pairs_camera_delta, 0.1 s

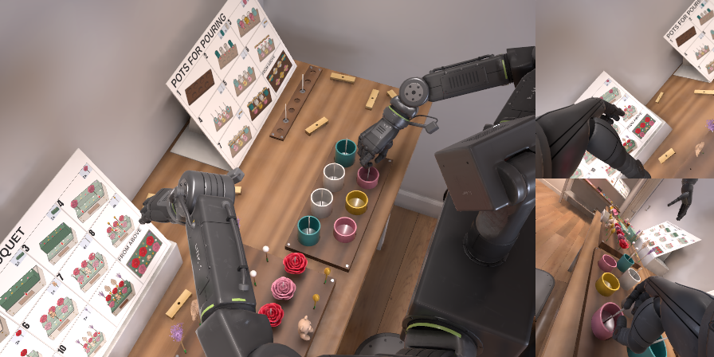R 251 -33 1403, -7 65 75, -81 41 -43, 4, tips 14 27 91, 15 51 89, 5 36 62, -8 34 55, -18 33 50. L -156 79 1018, 4 59 80, 83 43 -36, 81, tips 13 10 103, 18 -89 104, 3 -90 105, -11 -90 102, -24 -88 86. Base. Camera 1993, -4 -59 -81

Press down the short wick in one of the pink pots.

R: position x=-2 y=+7 z=+9 rotation rx=+0.0 ry=+0.2 rz=+0.0 grip=+1 index index_x=-1 index_y=+2 index_z=+2 middle middle_x=+1 middle_y=+0 middle_z=+0 ring ring_x=+0 ring_y=+0 ring_z=+0 little little_x=+0 little_y=+0 little_z=+0 | L: position x=+0 y=+0 z=+0
